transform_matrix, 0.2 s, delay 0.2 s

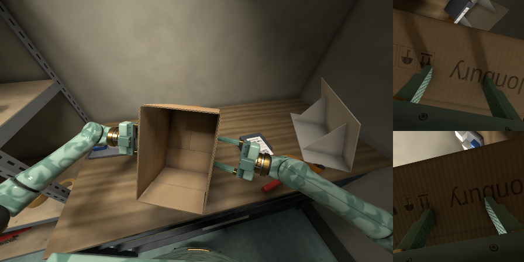R 395 -54 213, 36 93 -11, -53 10 -84, 81. L 431 168 214, 4 -99 -14, 52 -10 85, 81. Base. Head 3 45. Camera 128 4 577, 71 4 -71, 5 -100 0
right matrix: 0.772 -0.526 0.356 0.395 -0.360 0.100 0.928 -0.054 -0.524 -0.845 -0.112 0.213; gripper: 0.081
left matrix: 0.851 0.525 0.036 0.431 0.104 -0.101 -0.989 0.168 -0.516 0.845 -0.140 0.214; gripper: 0.081
base: 0.000 0.000 0.000
head: 0.053 0.786

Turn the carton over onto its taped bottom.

right matrix: 0.593 -0.750 0.294 0.397 -0.320 0.115 0.940 -0.041 -0.739 -0.652 -0.171 0.211; gripper: 0.080
left matrix: 0.667 0.745 -0.005 0.433 0.120 -0.114 -0.986 0.172 -0.735 0.657 -0.166 0.217; gripper: 0.080
